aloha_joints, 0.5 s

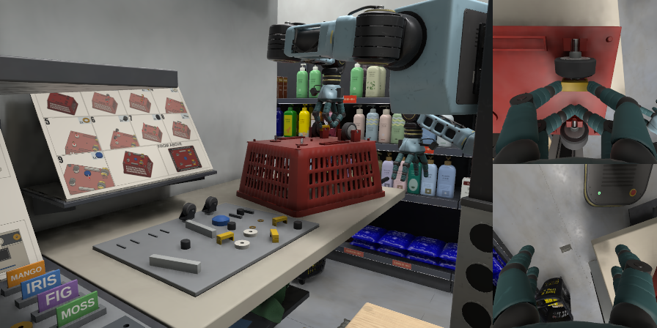R joints -12 15 7 126 18 -115 -87, 333 -302 46, 0 0 -100, 0 100 0, 112, tips 19 -66 131, 19 66 131, -19 66 131, -19 -66 131. L joints 95 10 -93 84 -85 89 -13, 460 -24 226, 1 2 -100, 6 -100 -2, 30, tips 19 23 130, 19 -23 131, -19 -5 125, -19 5 125. Torso joints 741. Base. Camera -444 859 303, 84 -52 -17, -52 -85 0
[1.663, 0.176, -1.627, 1.461, -1.491, 1.556, -0.231, 0.27, 0.019, 0.023, 0.130, 0.019, -0.023, 0.131, -0.019, -0.005, 0.125, -0.019, 0.005, 0.125, -0.201, 0.262, 0.123, 2.192, 0.309, -1.999, -1.510, 1.00, 0.019, -0.066, 0.131, 0.019, 0.066, 0.131, -0.019, 0.066, 0.131, -0.019, -0.066, 0.131, 0.741, 0.000, 0.000, 0.000]

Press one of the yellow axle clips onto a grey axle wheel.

[1.665, 0.177, -1.622, 1.458, -1.482, 1.563, -0.234, 0.23, 0.019, 0.024, 0.130, 0.019, -0.025, 0.131, -0.019, -0.005, 0.125, -0.019, 0.007, 0.125, -0.203, 0.262, 0.124, 2.196, 0.310, -2.001, -1.510, 1.00, 0.019, -0.066, 0.131, 0.019, 0.066, 0.131, -0.019, 0.066, 0.131, -0.019, -0.066, 0.131, 0.741, 0.000, 0.000, 0.000]
